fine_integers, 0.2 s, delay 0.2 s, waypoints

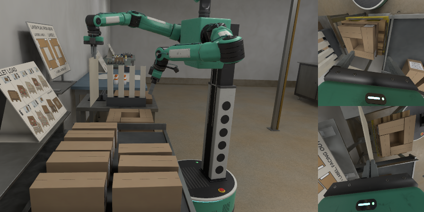R 741 -57 1142, 1 0 -100, -98 21 -1, 2. L 440 225 1003, 18 -38 -91, 37 88 -29, 99. Base. Camera 785 1571 1267, -27 -93 -26, -96 27 4
74085,-5746,114190,-19679,24391,-7,185,43955,22542,100283,5021,28038,-5119,9940,0,0,0

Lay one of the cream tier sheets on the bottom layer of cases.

73991,-5349,114261,-19698,24403,-63,0,43927,22856,100227,5026,28075,-5125,9940,-399,3742,-707
